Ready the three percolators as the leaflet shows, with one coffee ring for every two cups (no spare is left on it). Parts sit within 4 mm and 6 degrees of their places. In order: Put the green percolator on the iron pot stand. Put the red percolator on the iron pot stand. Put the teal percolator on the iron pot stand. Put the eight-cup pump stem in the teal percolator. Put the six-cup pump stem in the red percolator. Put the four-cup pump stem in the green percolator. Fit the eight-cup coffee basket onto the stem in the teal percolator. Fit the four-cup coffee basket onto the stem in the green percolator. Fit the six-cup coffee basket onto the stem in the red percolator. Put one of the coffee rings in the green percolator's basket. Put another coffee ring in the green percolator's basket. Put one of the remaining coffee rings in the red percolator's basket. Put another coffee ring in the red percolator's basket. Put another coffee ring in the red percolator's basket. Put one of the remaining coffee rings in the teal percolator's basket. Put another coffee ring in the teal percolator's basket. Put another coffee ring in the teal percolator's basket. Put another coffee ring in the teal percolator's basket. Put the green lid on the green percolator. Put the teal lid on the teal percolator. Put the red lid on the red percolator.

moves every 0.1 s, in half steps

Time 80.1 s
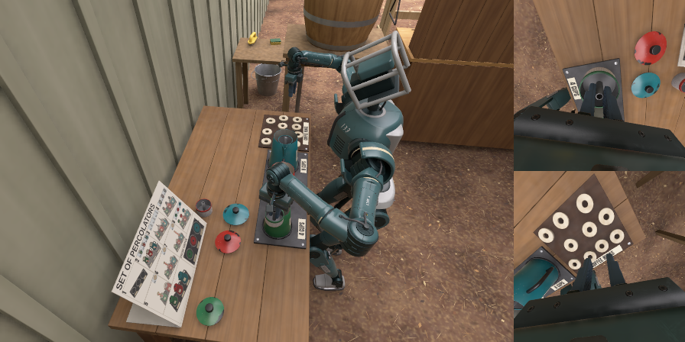C546 R548724608501600501549499587027e616692627 L518732415500600499414501551014e571684364

L515496547
L508498523
L503500508
hold
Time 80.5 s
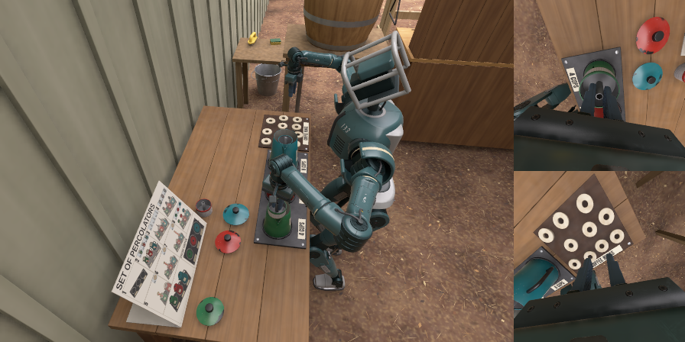C546 R548724608501600501549499587027e616692627 L521730424500600499414501551014e568682366

hold
L504506517
L509512534
L512516544
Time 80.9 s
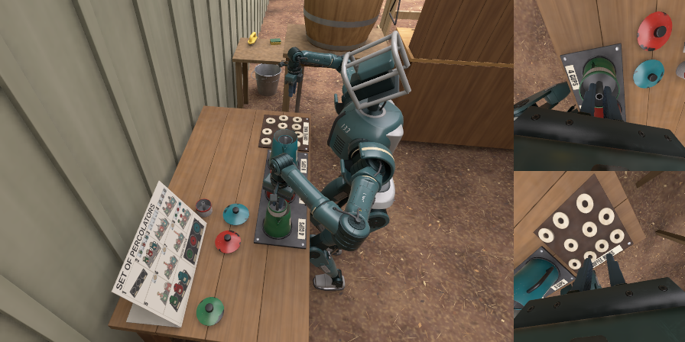C546 R548724607501600501549499587027e616692627 L522732427500600499414501551014e566681367

L511520541
L508524527
L504526512
L501526503
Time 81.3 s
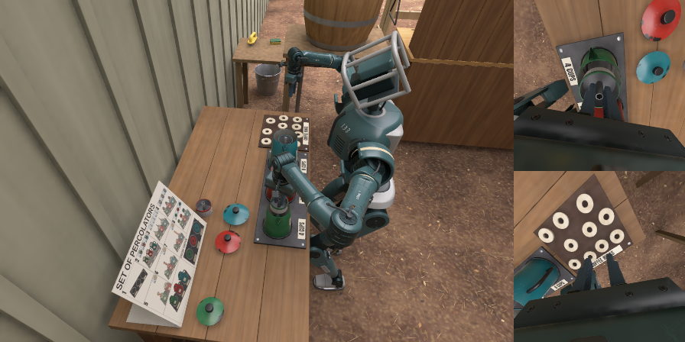C546 R548724608501600501549499587027e616692627 L524737433500600499414501551014e562681369

L500526500
L500526500
L500528500
L500534500
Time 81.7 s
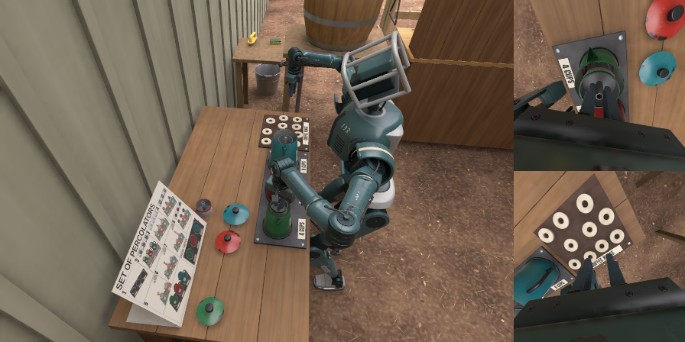C546 R548724608501600501549499587027e616692627 L524743433500600499414500551014e561683369

L500540500
L500534500
L500526500
L500514500
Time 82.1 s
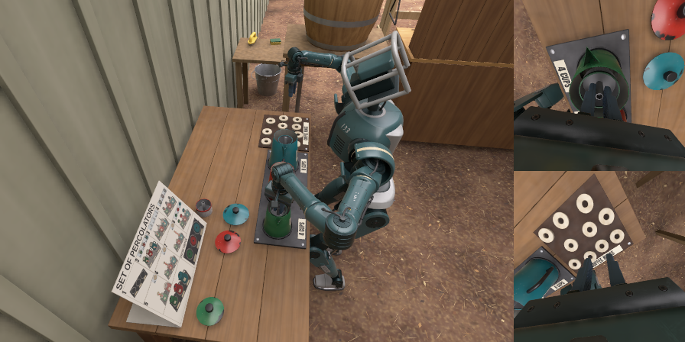C546 R547724608501600501549499587027e616692627 L524750433500600499414500551014e560685369

hold
hold
L500500500500500500510
hold
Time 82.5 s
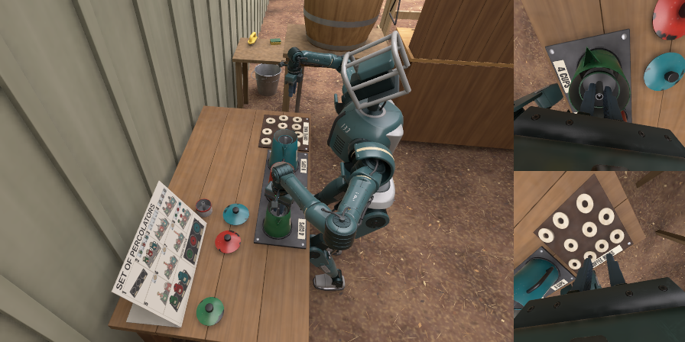C546 R548724608501600501549499587027e616692627 L524750433500600499414501551020e560685369

hold
L500496500
L500480500e501484503
L497462501e501482503
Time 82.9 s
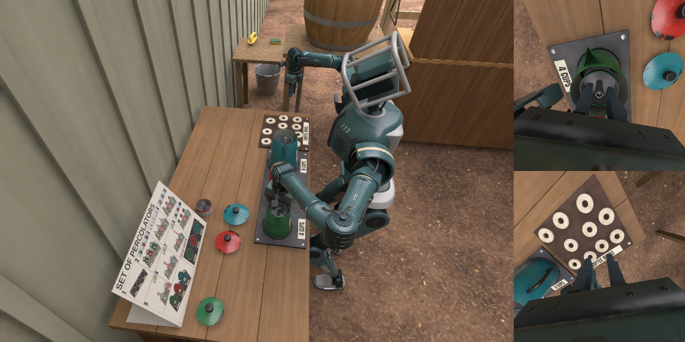C546 R547724607501600501549499587027e616692627 L524747433500600499414500551024e560684369

L485450505500502500500e492484508
L468450508498506499500e482478512
L442468515497516503500
L418488520494524504505
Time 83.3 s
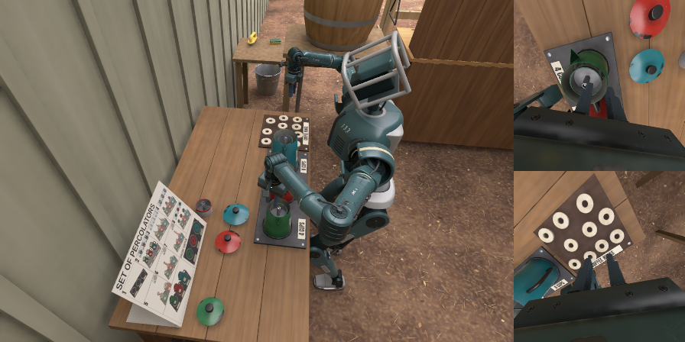C546 R548724608501600501549499587027e616692627 L514739436498600497418500558024e556679372

L406504523494526504500
L400510526496526505500
L400516526496526505500e441494558
L400522526496526505500e445498559
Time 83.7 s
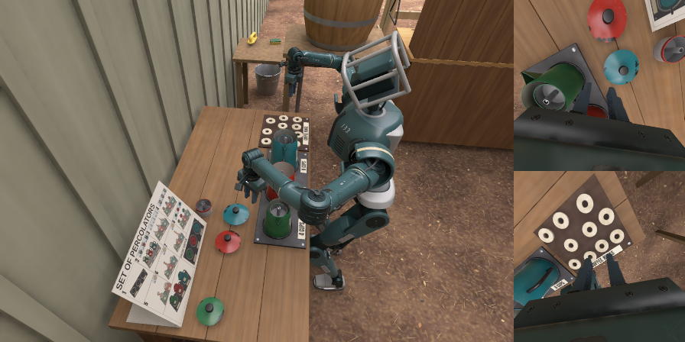C546 R548724608501600501549499587027e616692627 L493741441496600494431501573029e543677384

L401526524495528507500e449506559
L401530524494530508500
L403530524496530509500
L403532524496530509500
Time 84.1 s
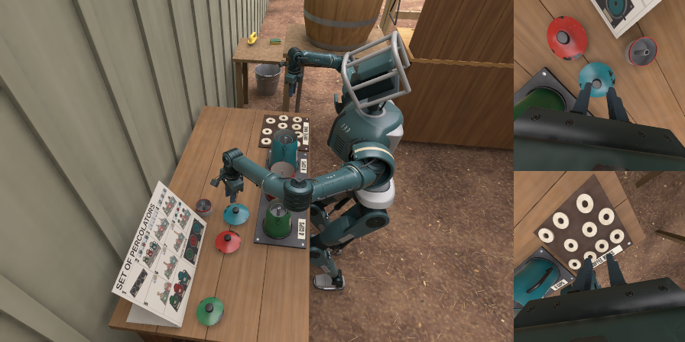C546 R548724608501600501549499587027e616692627 L475747446491599493446501584029e532680397

L403534524497528507500
L402536526497526507500
L406536523497526507500
L413534522499524508500
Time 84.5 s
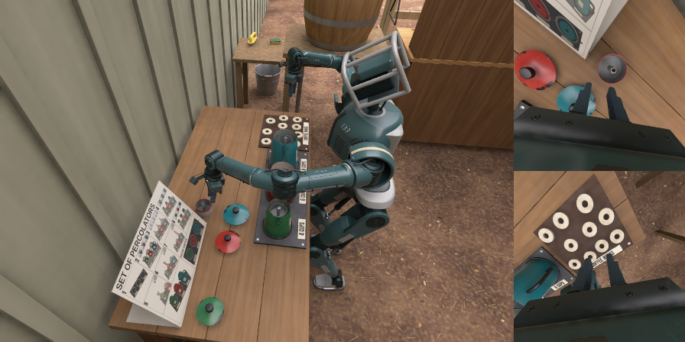C546 R547724608501600501549499587027e616692627 L452755452485599493467501594029e524687414

L430526518499518508500
L449518513498514506500
L474510504498508504500
L491504501
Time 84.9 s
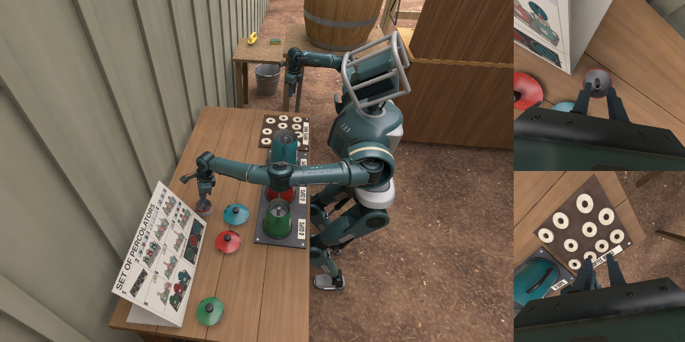C546 R547724608501600501549499587027e616692627 L443758455481598494475501597029e521693428

hold
hold
L499514497
L500530496
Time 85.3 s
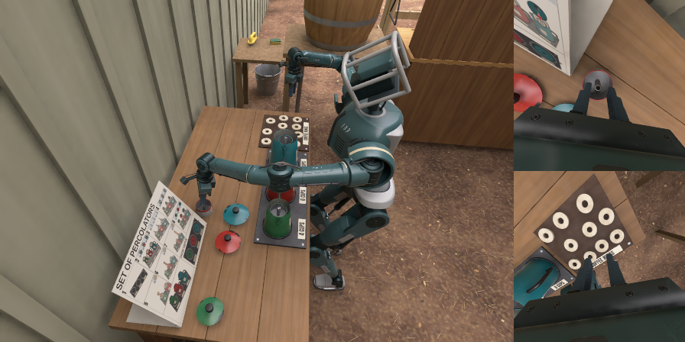C546 R548724608501600501549499587027e616692627 L443760454481598494475501597029e521694427

L499542497
L498542499
L500538500
L500528500
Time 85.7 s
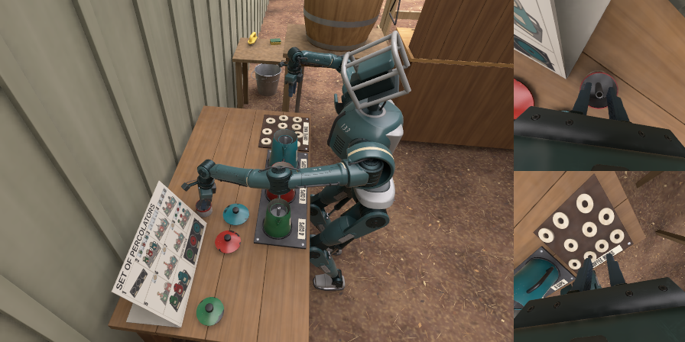C546 R548724608501600501549499587027e616692627 L443769454481598494475501597029e521699429

L500514500
hold
hold
L500500500500500500479
hold
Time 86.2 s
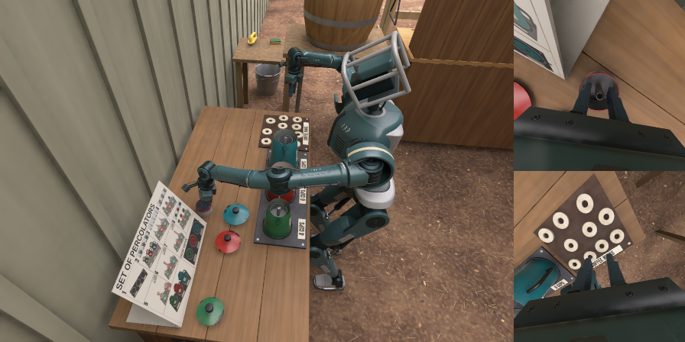C546 R548724608501600501549499587027e616692627 L443770454481598494475501597024e521700430

L500500500
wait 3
L500500500500500500494
hold
L500498500
L500496500
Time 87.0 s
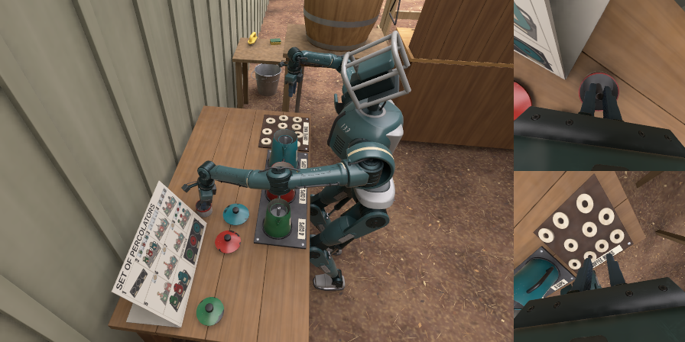C546 R548724608501600501549499587027e616692627 L443770454481598494475501597013e521700430

L502486501
L504472502
L516460504
L537454511
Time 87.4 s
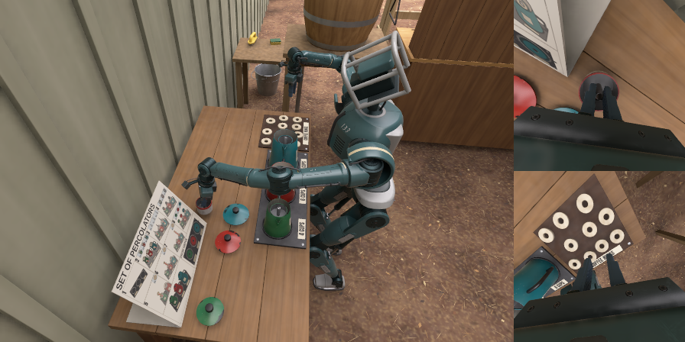C546 R547724608501600501549499587027e616692627 L444765455481598494475501597013e521696426

L558448516
L572444519e517440440
L581442523e518444447
L583442524e519454456
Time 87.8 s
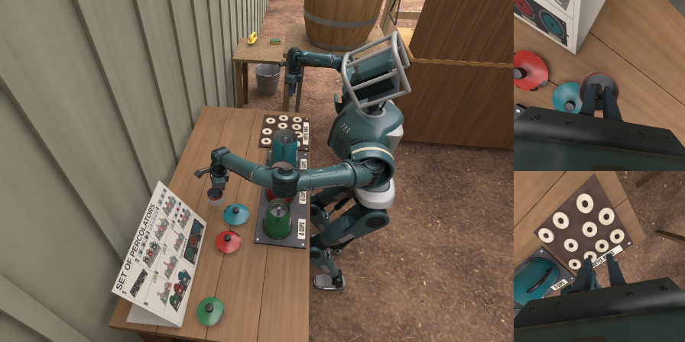C546 R548724608501600501549499587027e616692627 L459753459480598494475501597013e525684413

L583442524e521458461
L583442524e519460469
L584442527e519462475
L584442527e519462480
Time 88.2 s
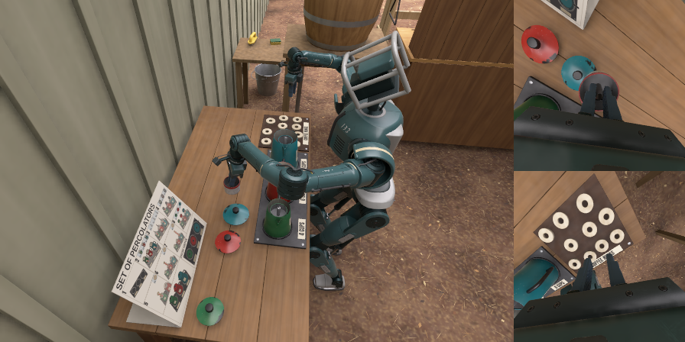C546 R548724608501600501549499587027e616692627 L477740464480598494475501597013e529675405

L585444525
L587444526
L588448528
L592454528
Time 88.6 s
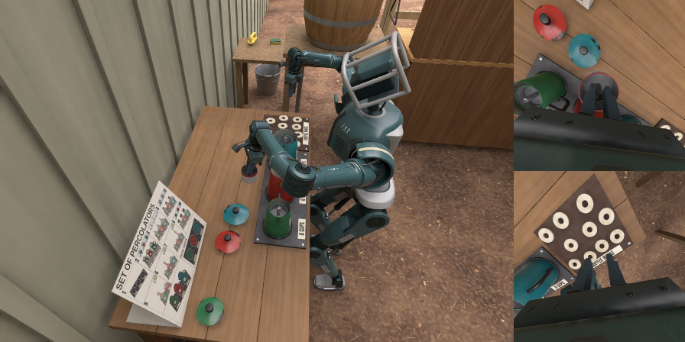C546 R547724608501600501549499587027e616692627 L495728469480598494475501597013e533668402

L591462527
L591468527e510466508
L581478525
L561488519
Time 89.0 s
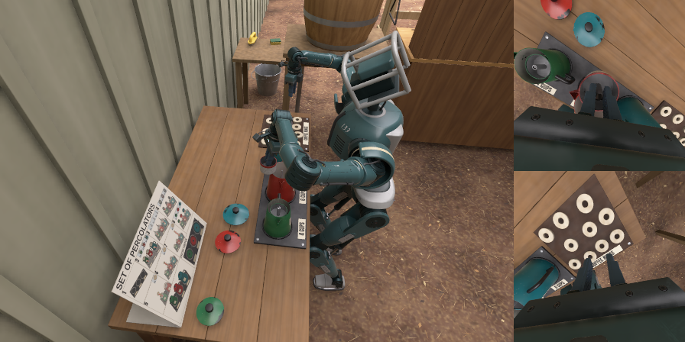C546 R547724607501600501549499587027e616691627 L512722474480598494474501597013e535661403

L538496514
L517500507
hold
hold
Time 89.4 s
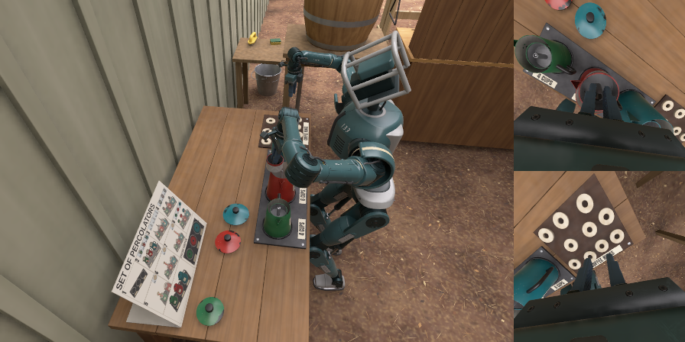C546 R548724608501600501549499587027e616692627 L519721476480598494474501597013e535660405

hold
L517508505
L537516511
L543524511
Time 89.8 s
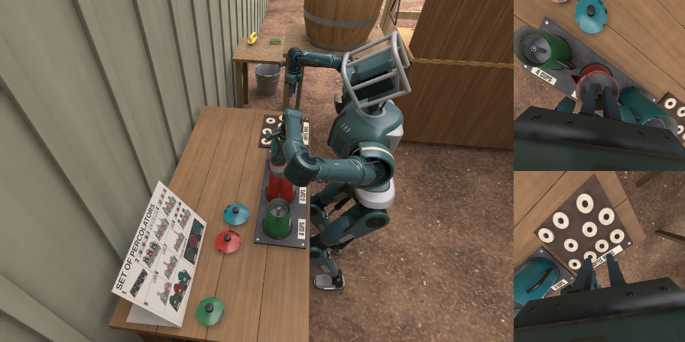C546 R547724607501600501549499587027e616692627 L523723477480598494474501597013e534660406

L537526511
L523528507
L509528504
L503528499e497506503
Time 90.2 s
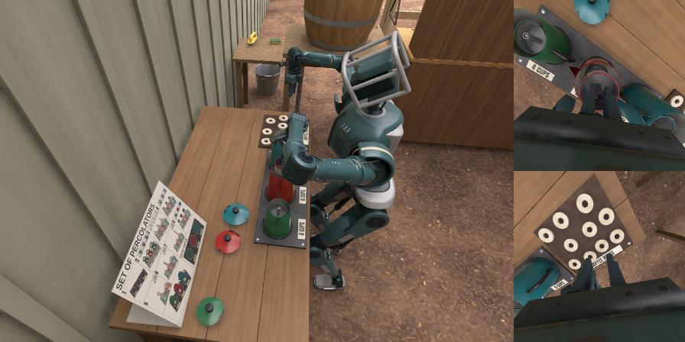C546 R548724608501600501549499587027e616692627 L528730479480598494474501597013e533662408

L500528500
L500532500
L500538500
L500544500
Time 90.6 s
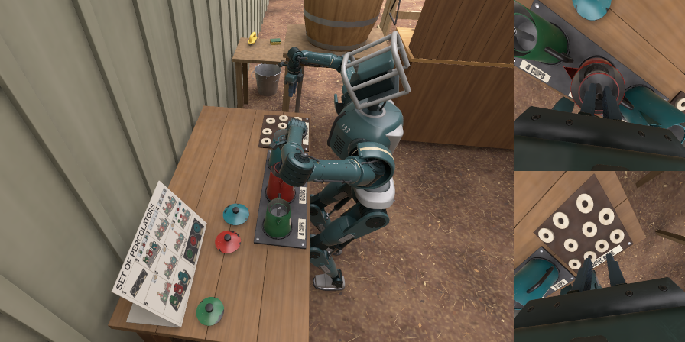C546 R548724608501600501549499587027e616692627 L528737479480598494474501597013e531664409

L500548500
L500540500
L500528500
L500514500
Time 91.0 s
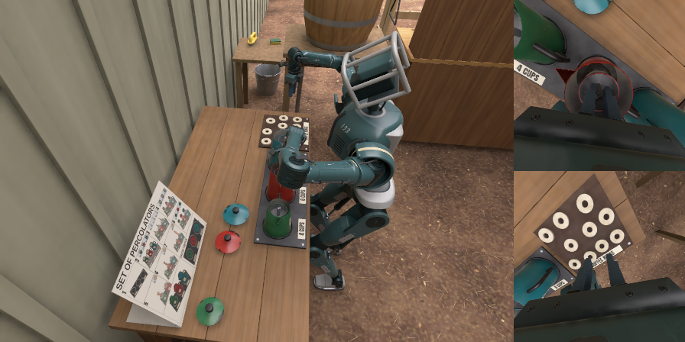C546 R547724608501600501549499587027e616692627 L528744479480598494474501597013e529669411

hold
hold
L500502500500500500510
hold
hold
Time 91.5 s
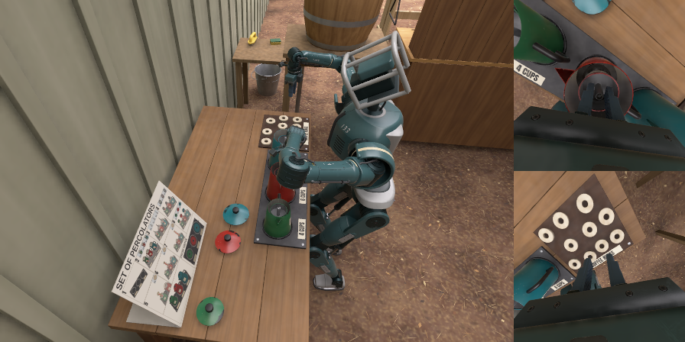C546 R548724608501600501549499587027e616692627 L528745479480598494474501597023e529669411

L500496500
L500478500
L499456497
L498434488e523464477
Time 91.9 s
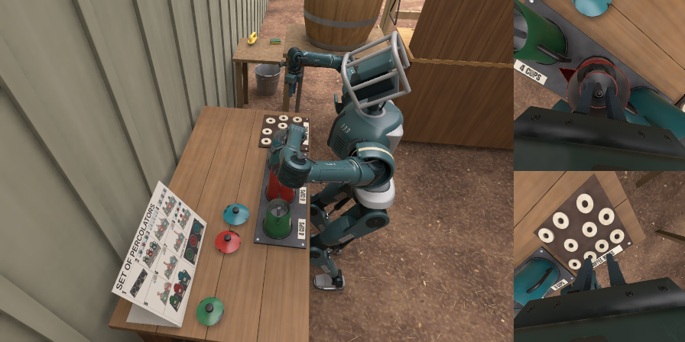C546 R547724608501600501549499587027e616692627 L528742479480598494474501597023e530667410

L499424471e534462460
L496438442502500496500
L494464415501500492500
L494482400501500492500
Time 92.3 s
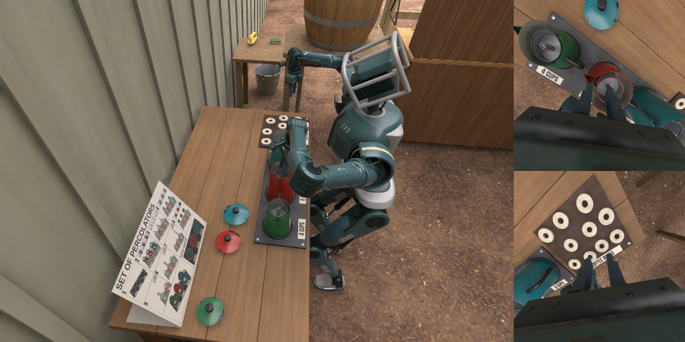C546 R548724608501600500549499587027e616692627 L527727467483598495474500597023e539664395

L495488398500500494500
L495490398500500496500e575536410
L495494398500500494500e577538424
L494496396501500492500e581544430
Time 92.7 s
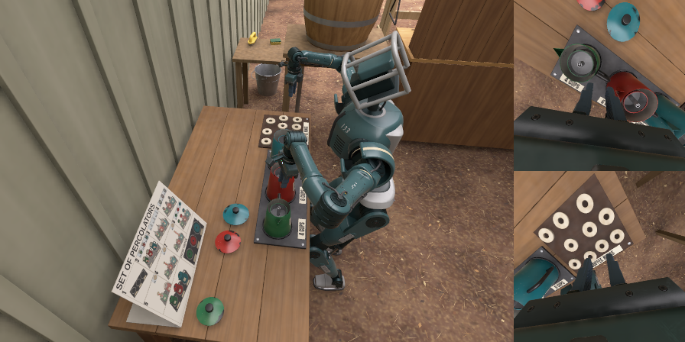C546 R548724608501600500549499587027e616692627 L526725445487599497475500597023e555672375

L494498396501498492500e581546441
L493498397500498494500
L493498397500500494500
L493498397499500493500
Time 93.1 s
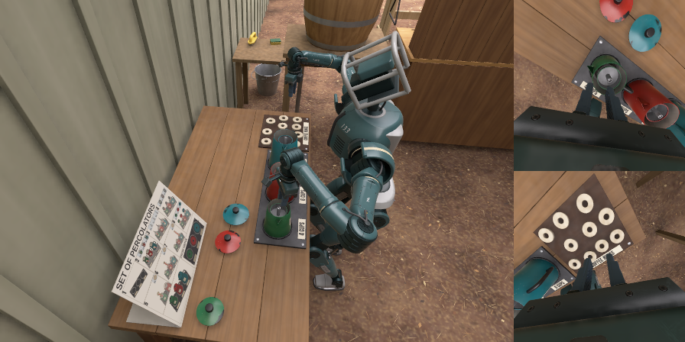C546 R548724608501600500549499587027e616692627 L525724423493600499474499597023e573683364

L493500397499500493500
L492502399500500494500
L494502404500500494500
L494500426498500495500
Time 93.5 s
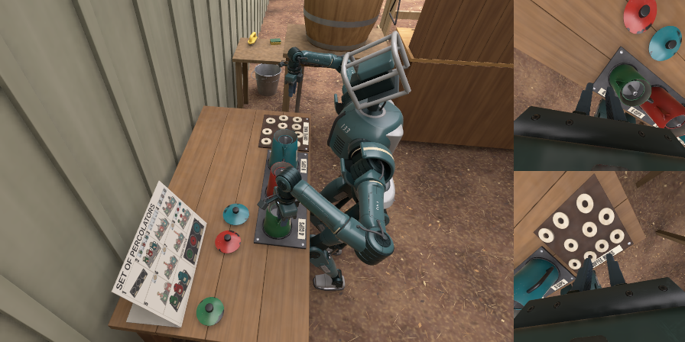C546 R548724607501600501549499587027e616692627 L524725401498600500475500597023e584691360

L496500448500500496500
L498500473
L499500491
hold
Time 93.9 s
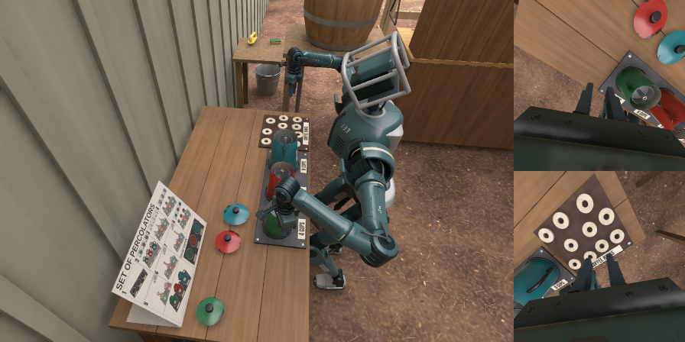C546 R548724608501600501549499587027e616692627 L523725394500600500475500597023e586692359

hold
hold
B500503500
B500509500
B500516500
